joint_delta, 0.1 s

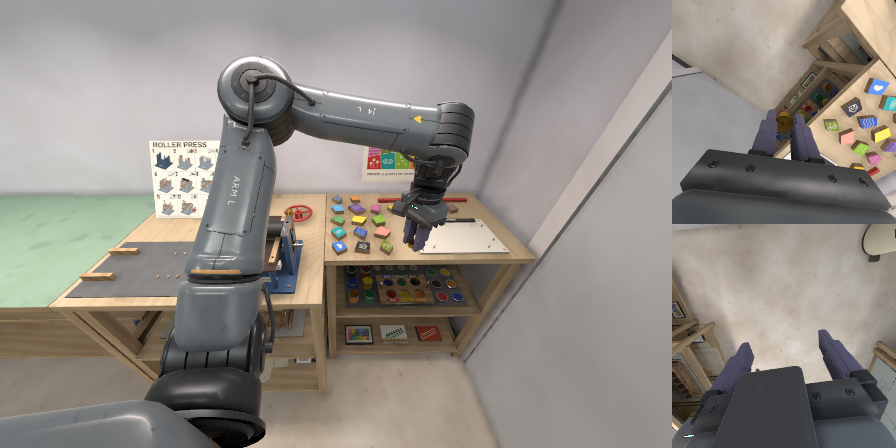R joints -18 139 35 110 -79 45 138, 420 -330 260, 0 0 -100, 0 -100 0, 94. L joints -8 138 5 101 -71 44 137, 411 487 233, 0 0 -100, -37 93 0, 23. Torso joints 557. Base. Head 83 36. Camera 171 87 602, 10 80 -59, 99 -12 0

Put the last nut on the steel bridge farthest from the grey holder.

R500500500501500500501500 L500500499500500500499477 B499500508 E500500
